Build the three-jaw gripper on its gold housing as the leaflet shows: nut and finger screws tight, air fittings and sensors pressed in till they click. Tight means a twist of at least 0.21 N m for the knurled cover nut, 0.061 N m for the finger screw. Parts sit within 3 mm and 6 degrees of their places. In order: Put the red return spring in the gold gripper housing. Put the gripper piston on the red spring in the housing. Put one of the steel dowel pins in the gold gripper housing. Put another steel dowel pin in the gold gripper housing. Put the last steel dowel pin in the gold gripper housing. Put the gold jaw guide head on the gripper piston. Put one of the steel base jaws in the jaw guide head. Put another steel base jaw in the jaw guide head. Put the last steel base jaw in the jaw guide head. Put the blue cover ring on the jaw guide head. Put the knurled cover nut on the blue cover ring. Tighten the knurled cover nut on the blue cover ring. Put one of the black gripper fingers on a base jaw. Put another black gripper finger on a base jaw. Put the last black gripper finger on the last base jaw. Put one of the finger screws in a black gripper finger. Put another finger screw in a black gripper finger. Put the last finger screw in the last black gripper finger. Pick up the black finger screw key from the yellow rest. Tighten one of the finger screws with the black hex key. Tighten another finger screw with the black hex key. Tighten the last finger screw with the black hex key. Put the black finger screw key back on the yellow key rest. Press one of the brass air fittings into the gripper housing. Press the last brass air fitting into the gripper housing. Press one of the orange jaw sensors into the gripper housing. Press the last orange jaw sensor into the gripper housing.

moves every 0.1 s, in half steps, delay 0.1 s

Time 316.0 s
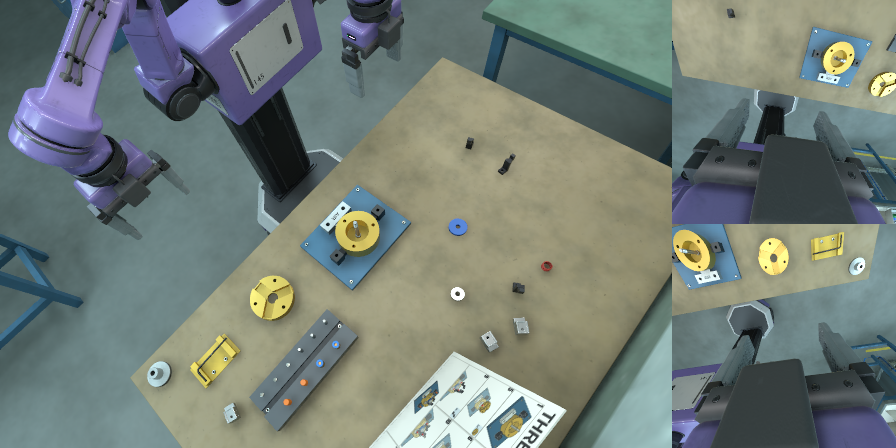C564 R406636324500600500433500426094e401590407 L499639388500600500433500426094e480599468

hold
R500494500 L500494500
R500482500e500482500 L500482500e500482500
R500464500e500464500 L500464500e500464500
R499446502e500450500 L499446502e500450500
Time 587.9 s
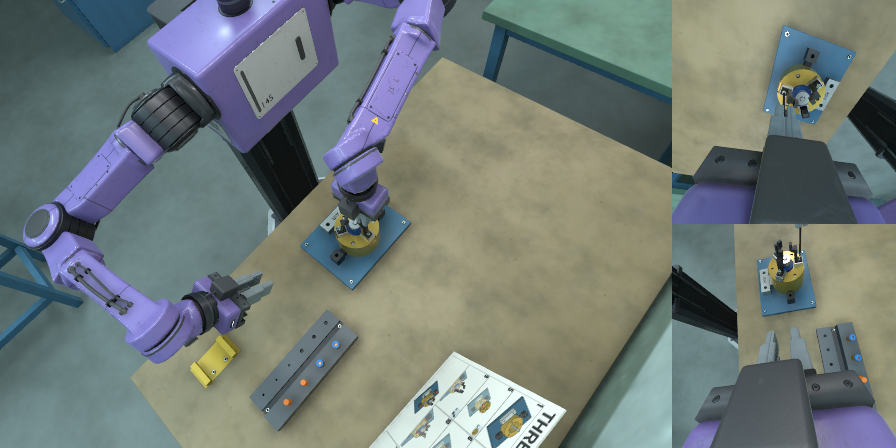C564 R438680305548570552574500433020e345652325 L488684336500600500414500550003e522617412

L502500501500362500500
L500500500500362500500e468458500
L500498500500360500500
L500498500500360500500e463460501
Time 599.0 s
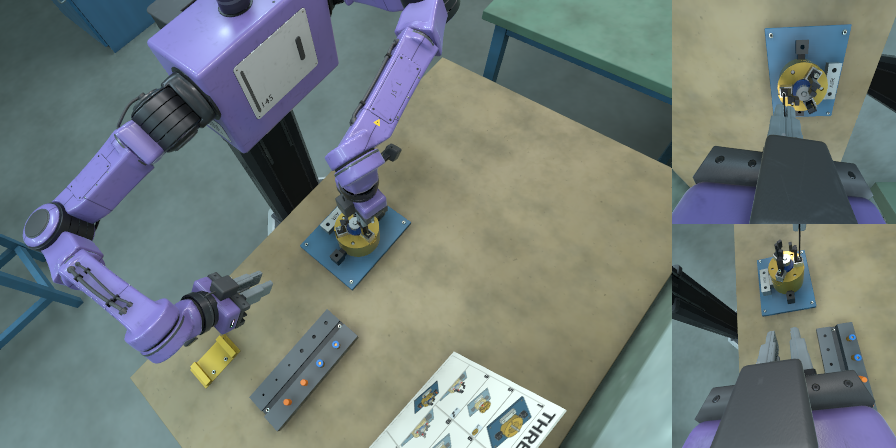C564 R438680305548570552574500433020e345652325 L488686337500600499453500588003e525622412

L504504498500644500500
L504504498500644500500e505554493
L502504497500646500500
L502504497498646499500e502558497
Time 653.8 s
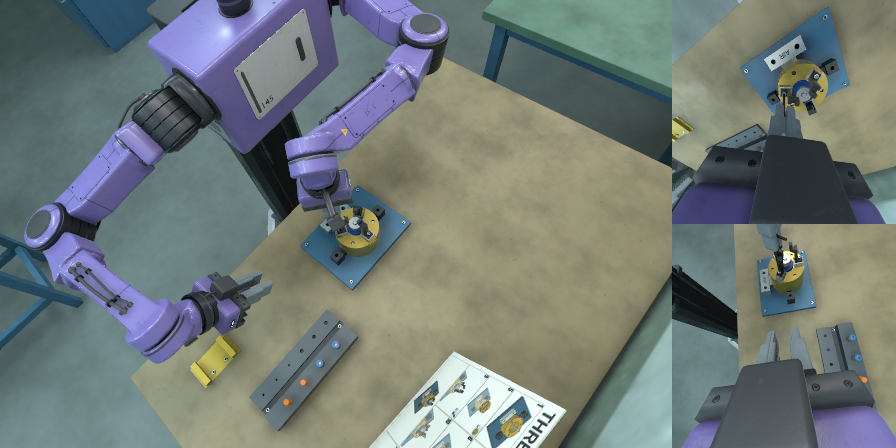C564 R438680305548570552574500433020e345652325 L472686340501600500600499500003e521643407

L499504502502644501500e484560499
L500504500502636501500
L500504500502596501500
hold
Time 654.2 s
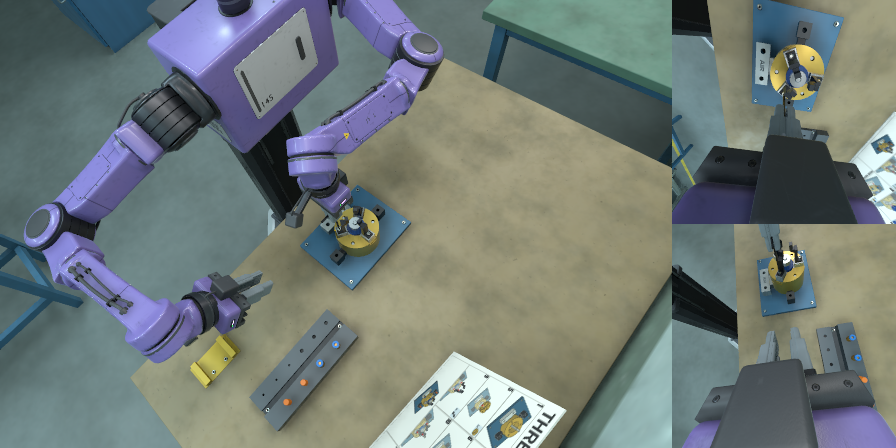C564 R438680305548570552574500433020e345652326 L472686340501600500566499425003e519652407

hold
hold
hold
L497496501500486500500
L497490501500468500500e504486501
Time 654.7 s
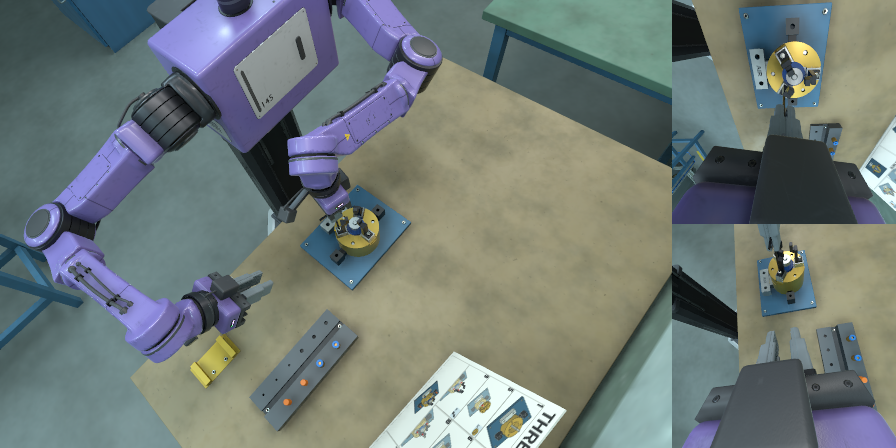C564 R438680305548571552574500433020e345652326 L472686340500600500557500418003e518654407

L499488502500430500500e508468498
L500486500499394502500e515456503
L502492501499370502500e517450504
L500496500499362502500e515448506
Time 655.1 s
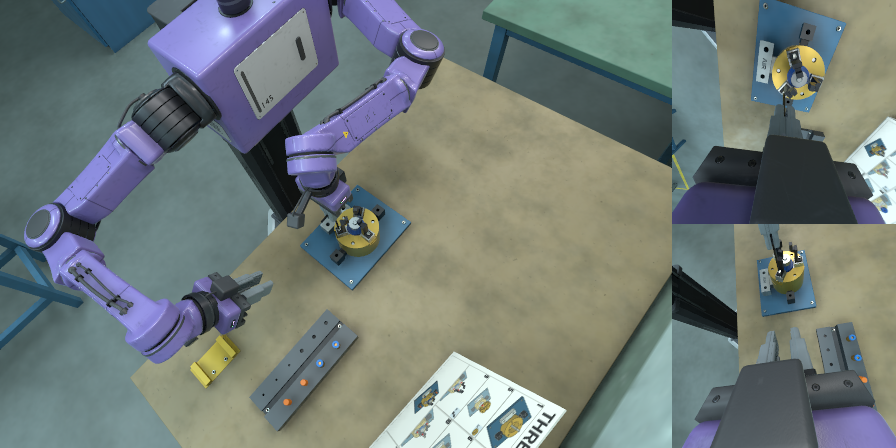C564 R438680305548570552574500433020e345652325 L471684340500600500588500453003e520647407

L500500500500360500500
L500500500500360500500e508446506
L500498500500360500500
L500500500500360500500e503450507
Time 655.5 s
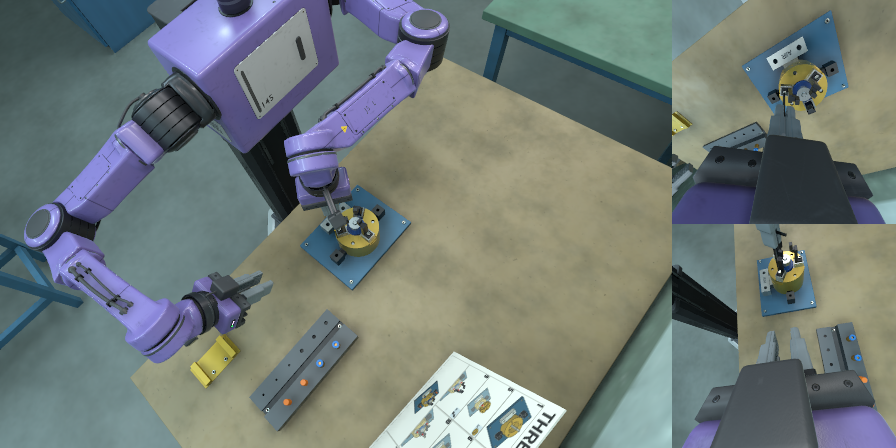C564 R438680305548570552574500433020e345652325 L471684340500600500597500526003e521639407

L502498501500360500500
L502500501500360500500e497448505
L502500501500360500500
L500500500499362502500e491452503
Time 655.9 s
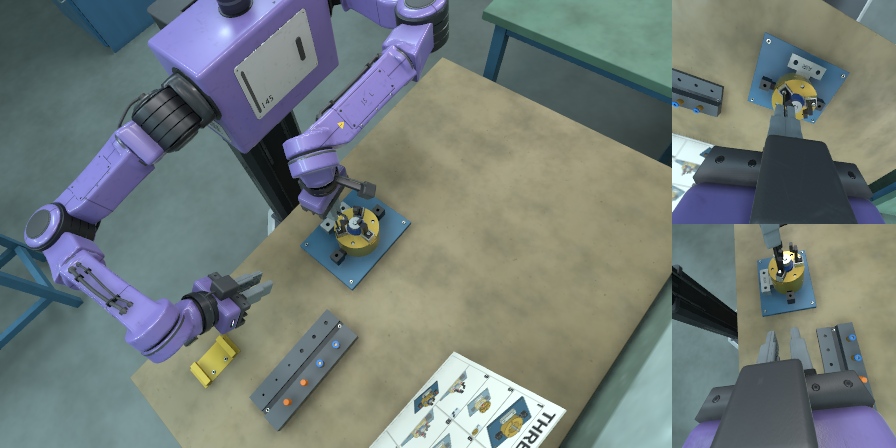C564 R438680305548571552574500433020e345652325 L471684340500600500532500595003e521627408

L500500500499362502500
L500500500500360500500e484448506
L500498500502360501500
L500498500502360501500e475448505
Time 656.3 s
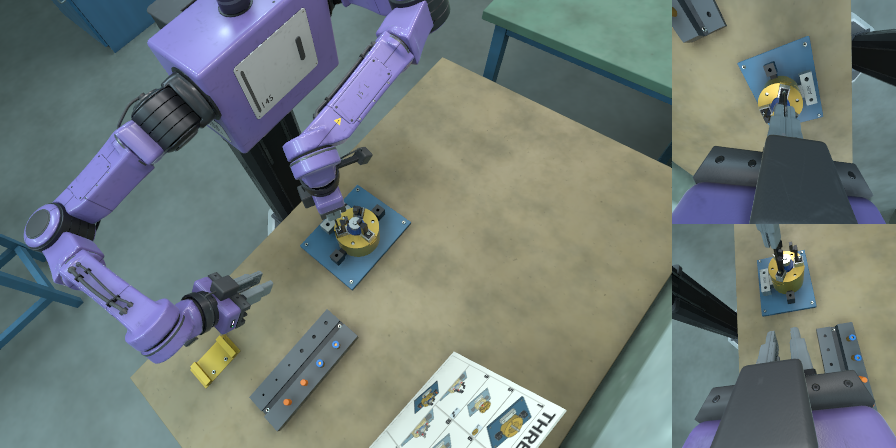C564 R438680305548570552574500433020e345652326 L471685340500600500448500586003e518617409

L500500500500360500500
L502500501500360500500e471450507
L502500501500360500500
L500498500500360500500e464454507
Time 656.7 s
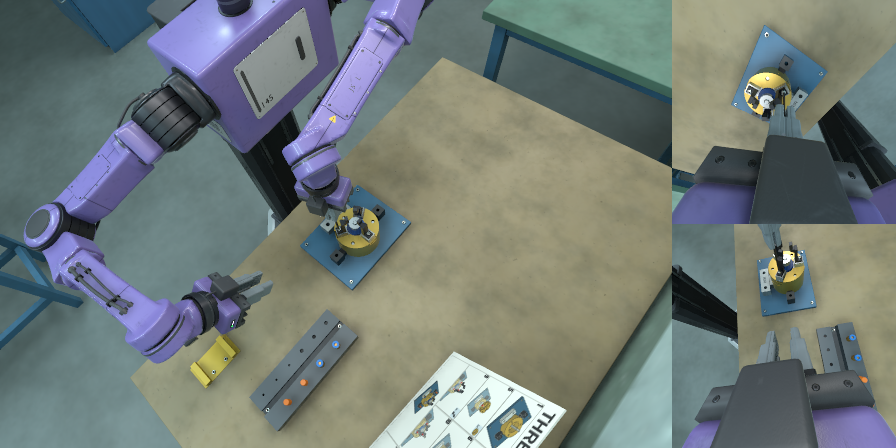C564 R438680305548570553574500433020e345652326 L471685340500600500401500516003e512608410

L500498500500362500500
L500500500500362500500
L502500501500360500500e451458508
L502500501500368500500e459468506
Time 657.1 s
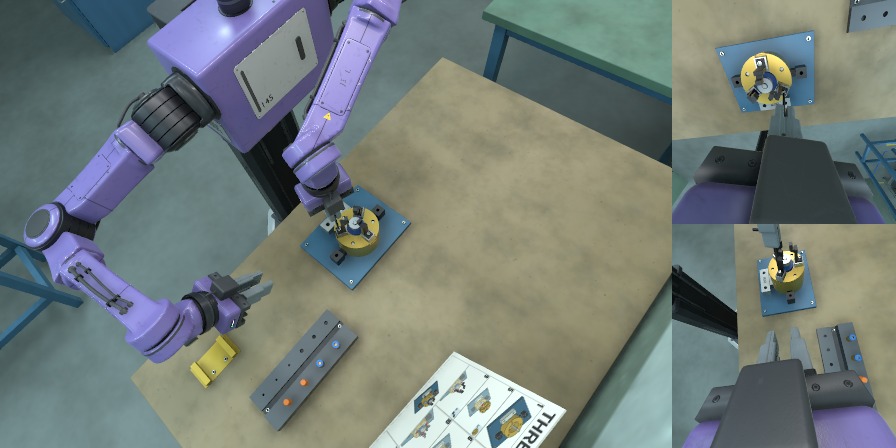C564 R438680305548570552574500433020e345652325 L471685340500600500424500435003e504599411

L500498500500408500500
hold
hold
L502500501
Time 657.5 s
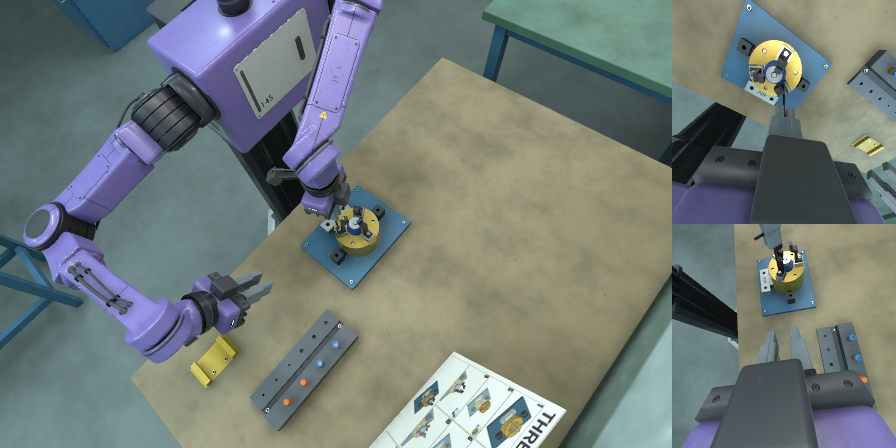C564 R438680305548571552574500433020e345652325 L471685340500600500466500406003e500597412

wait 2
L500500500
hold
L500502500498500499500
L500506500
L500508500
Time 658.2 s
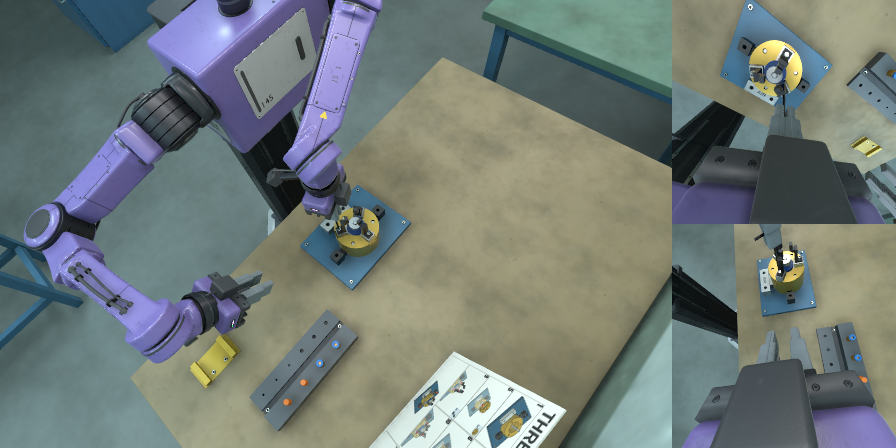C564 R438680305548570552574500433020e345652326 L472685340500600500466500406003e500597412

L500510500e507508497
hold
hold
hold
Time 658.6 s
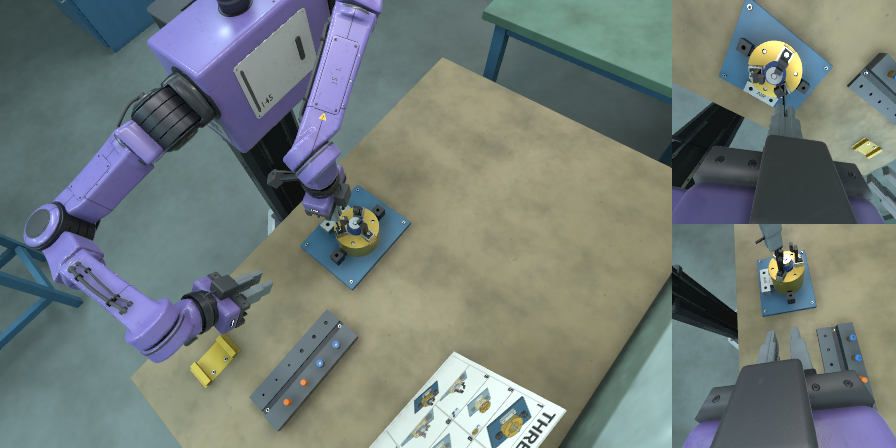C564 R438680305548571552574500433020e345652326 L472686340500600500466500406003e501598411

hold
L500502500500548500500
L500502500500598500500e539528496
L500502500500634500500
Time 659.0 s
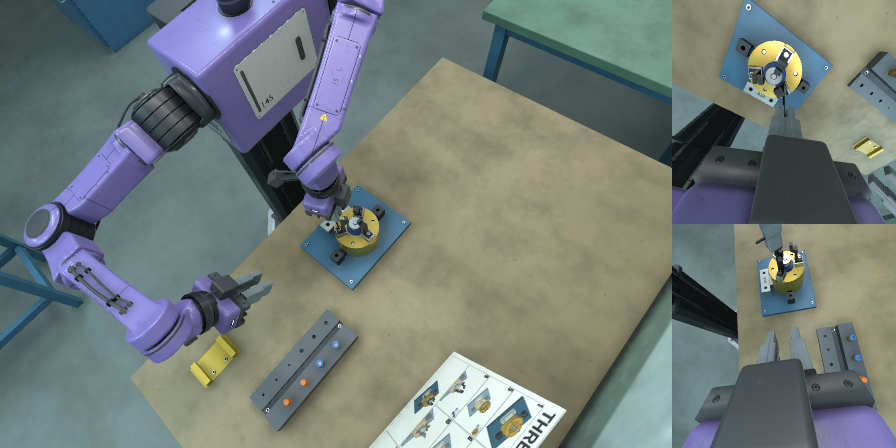C564 R438680305548570552574500433020e345652326 L471686340501600500452500412003e503599411

L500502500502642501500e553550493
L500502500502644501500
L500502500500644500500e546556493
L500502500500644500500
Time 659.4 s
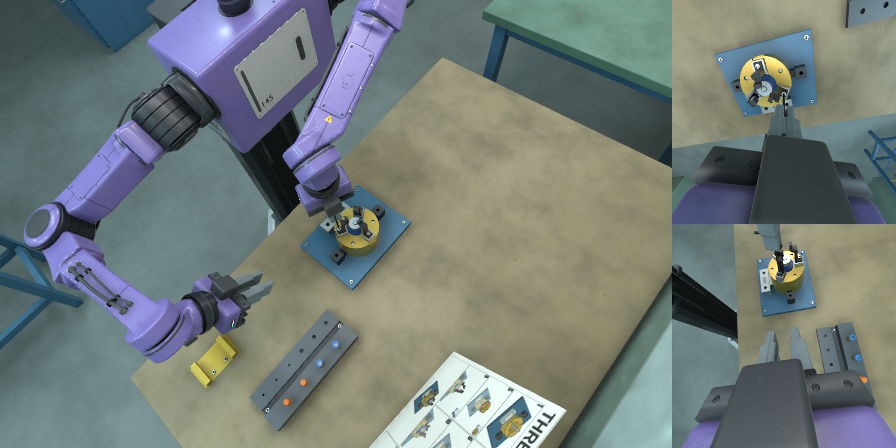C564 R438680305548570552574500433020e345652326 L472686340501600500402501480003e512608410

L500502500500644500500e538558495
L500502500500642500500
L500502500500642500500e529560493
L498504499500642500500
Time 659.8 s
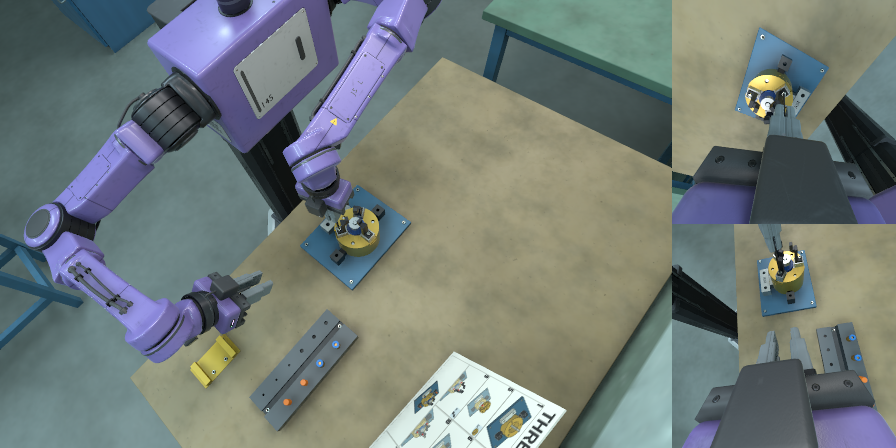C564 R438680305548570552574500433020e345652326 L472686340501600500423501564003e518618409

L500504500500644500500e522562496
L500504500499644502500
L499504502501644503500e515562496
L499504502502642501500e509562494
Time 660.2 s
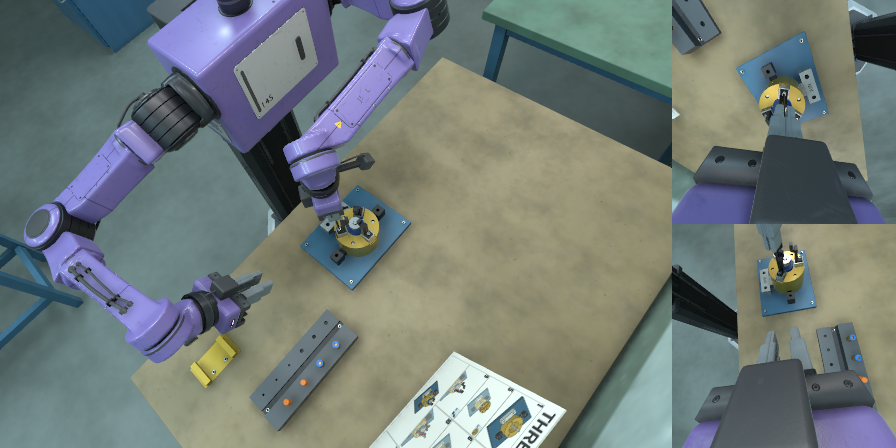C564 R438680305548570552574500433020e345652326 L472686340501600500501500600003e521628408

L497504501500642500500
L497504501500644500500e502560494
L499504502502644501500
L500504500502644501500e498564499
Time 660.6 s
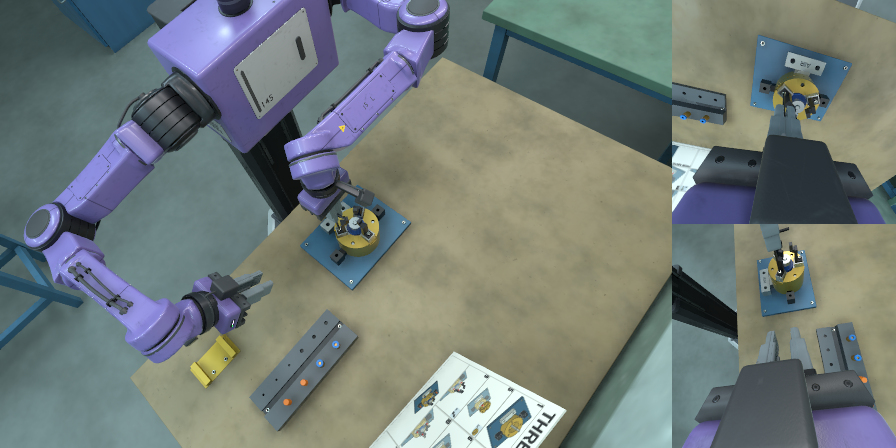C564 R438680305548571552574500433020e345652326 L472686340501600500571500570003e522635408

L500504500502642501500
L499504502502644501500e493562500
L499504502502644501500
L499504502501644503500e485558497
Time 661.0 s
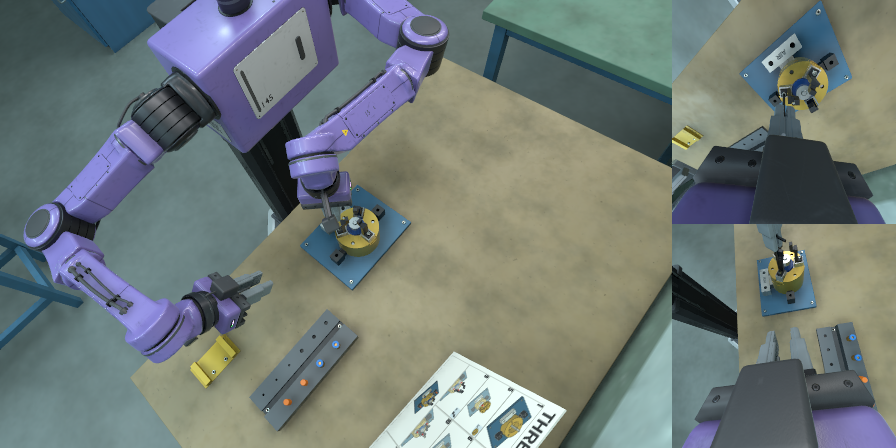C564 R438680305548570552574500433020e345652326 L472686340501600500598499478003e520647407

L499504502502634501500
L499504502500594500500e486544500
L497504501500548500500
hold
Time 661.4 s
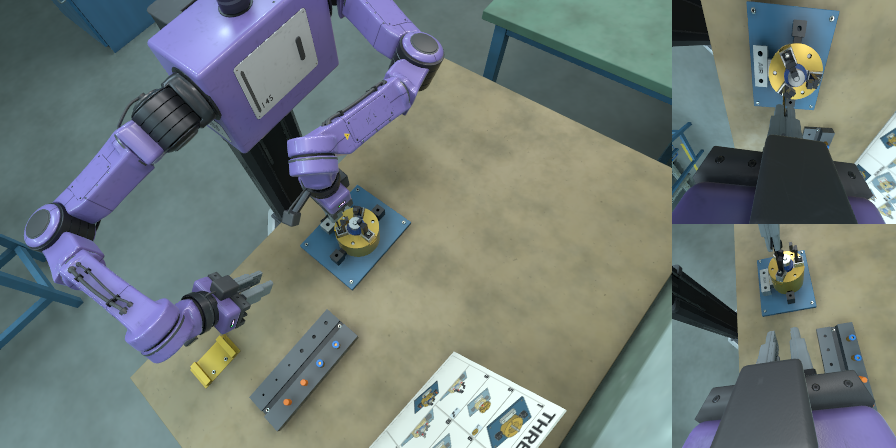C564 R438680305548570552574500433020e345652326 L472686340501600499559499419003e518654407

hold
hold
L500496500501486503500
L499490502501466503500
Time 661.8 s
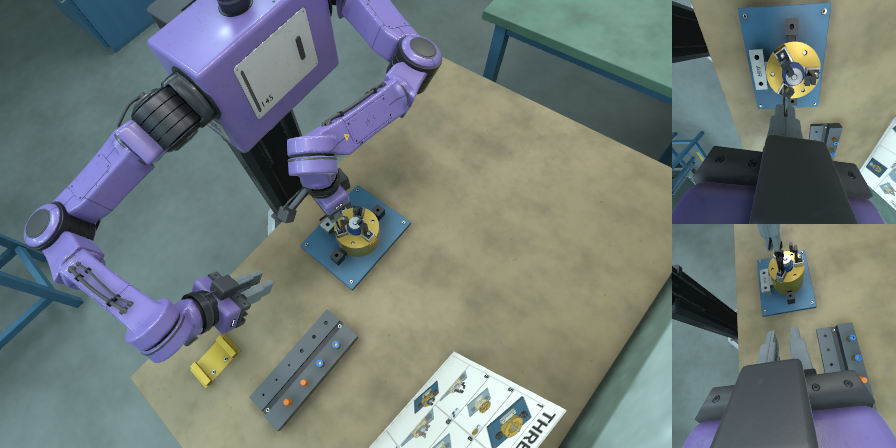C564 R438680305548571552574500433020e345652326 L472686340501600500556499417003e518654407

L499488502499426502500
L499488502500392500500e513450499
L499492502500370500500e513448502
L500496500500362500500e511448502
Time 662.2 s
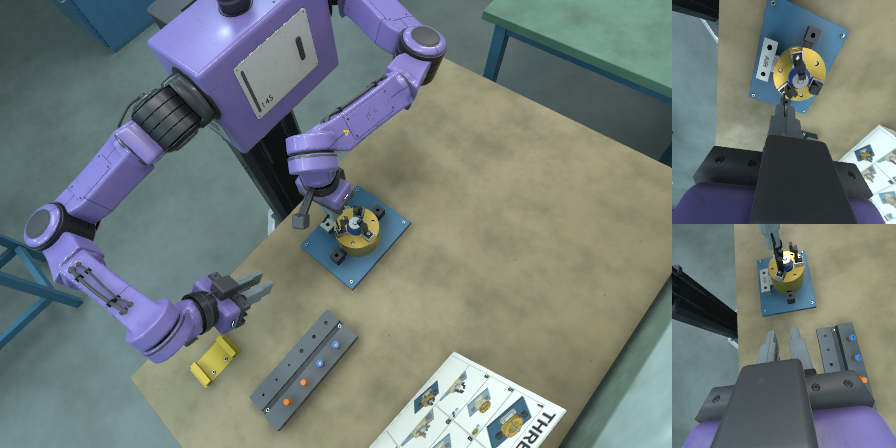C564 R438680305548570552574500433020e345652326 L471684341500600500593500463003e520647407

L500498500500360500500
L500500500499360502500e508444506
L500500500499360502500e503448502
L500500500500362500500
